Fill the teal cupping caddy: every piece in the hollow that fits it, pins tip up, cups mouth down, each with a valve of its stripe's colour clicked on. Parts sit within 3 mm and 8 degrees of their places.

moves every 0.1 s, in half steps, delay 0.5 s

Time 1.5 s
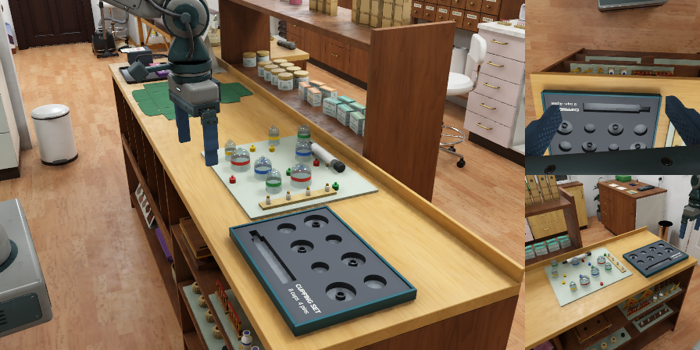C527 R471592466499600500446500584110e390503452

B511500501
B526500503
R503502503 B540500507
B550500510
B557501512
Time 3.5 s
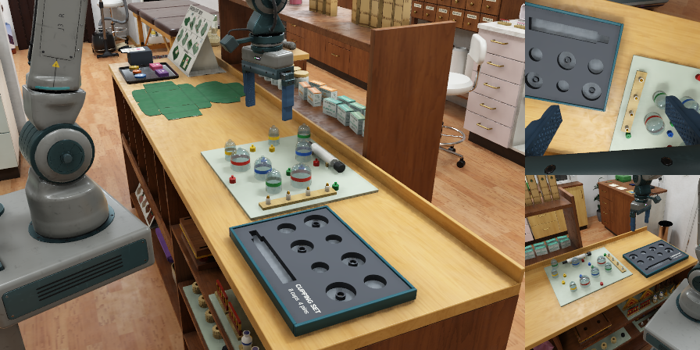C527 R508592506500600500441500581110e428503487

B509500471
B503500489
R497498503
hold
hold
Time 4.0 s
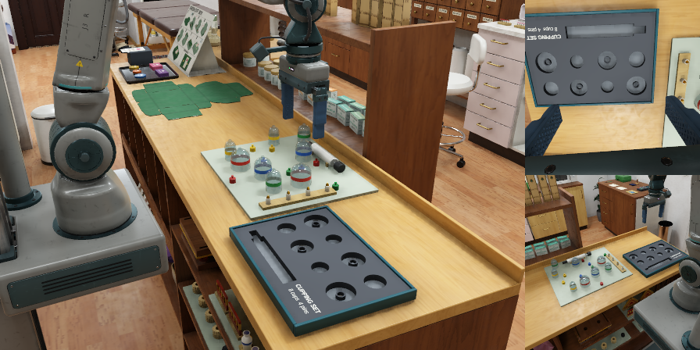C527 R522593484499600500461500592110e440503484

hold
hold
hold
R505508526500492500460
R512518554500482500460
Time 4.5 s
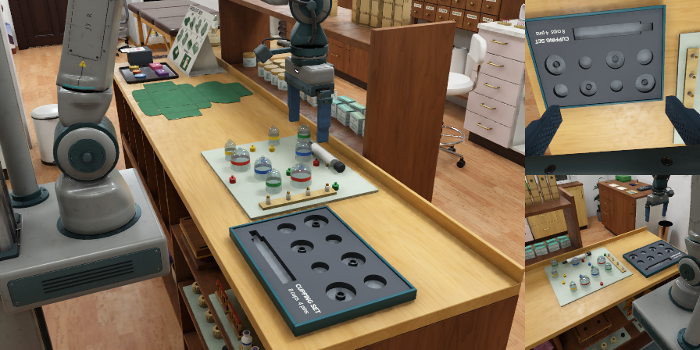C527 R523592483500600500462500593110e441503484

R514524575500474500460
R516526583500468500464
R517526589499464498500
R518524593499464498500
R517522595499464498500
R519522595499462498500
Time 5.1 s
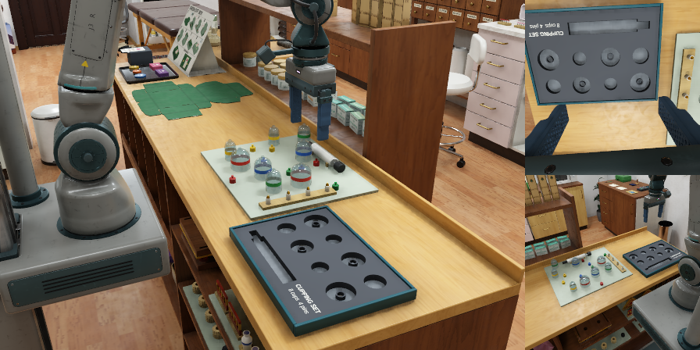C527 R524595490499600500454500589070e444504486

R519520595500462500500
R519518595500464500500
R517516595500464500500
R517514595501464497500
R517510595501462497500
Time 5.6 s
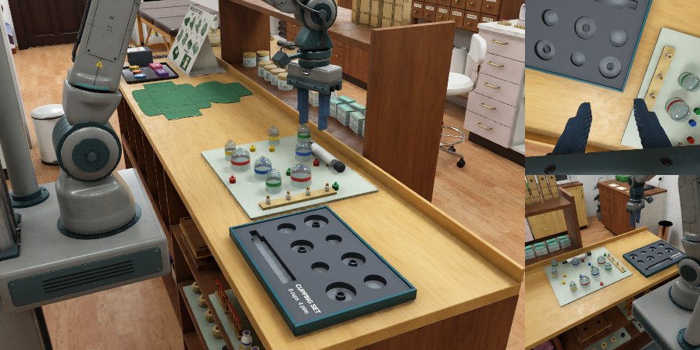C527 R528601513500600499430501571044e450506493

R518508593499462498500
R519508595500464500500
R519506595502464499500
R519504595501462497500
R517504595501462497500
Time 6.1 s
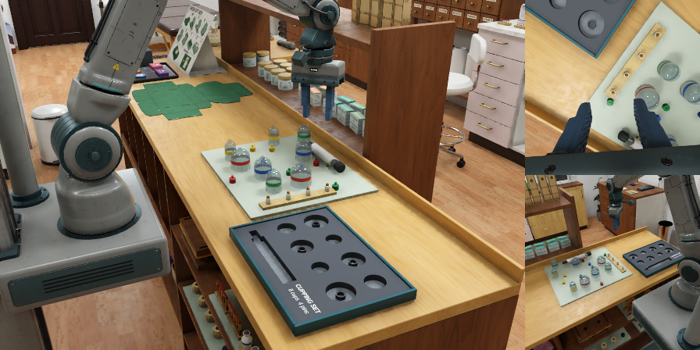C527 R534606541502600499408502540044e462514505

R517508595502464499500
R519514595500464500500
R518528593499464498500
R517546591501464497500
R514566579502468499500
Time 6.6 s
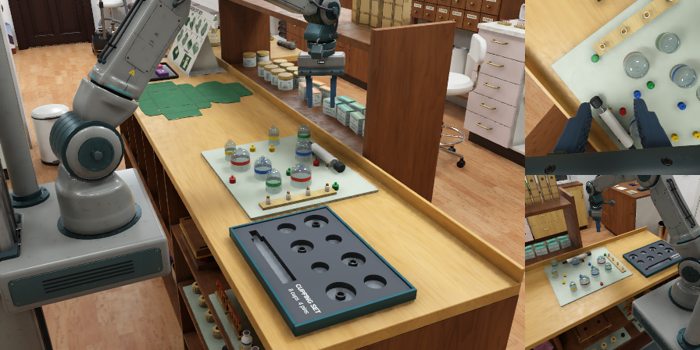C527 R539607567503600499400503505044e471525517

R513580562502476499500
R509586544502484499500
R505580526
R503564512
R502548504
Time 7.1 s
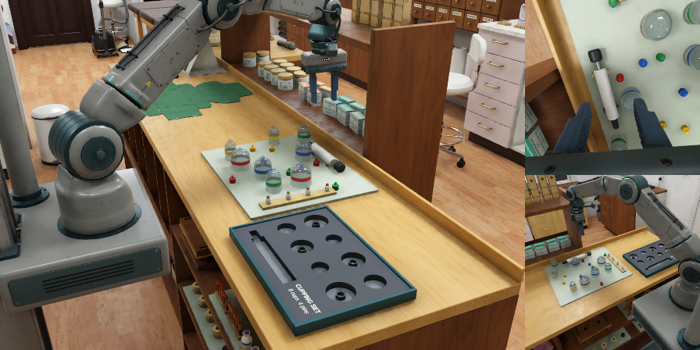C527 R543615592503600500404503472044e480546532

R500526500
hold
hold
R502500499500498500500
R502500499
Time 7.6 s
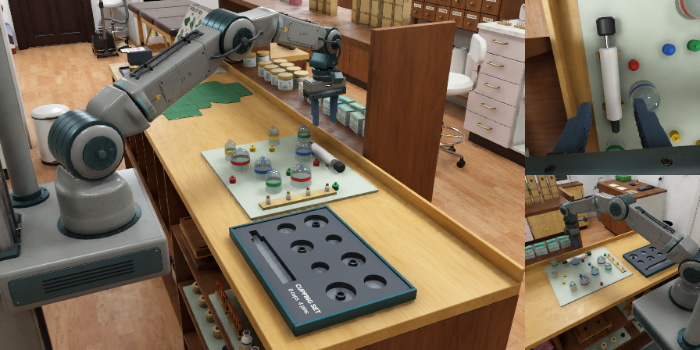C527 R545635601503600501407503463044e484558538

R502512499
R504534498
R505554498500502500500
R508562498
R507560497
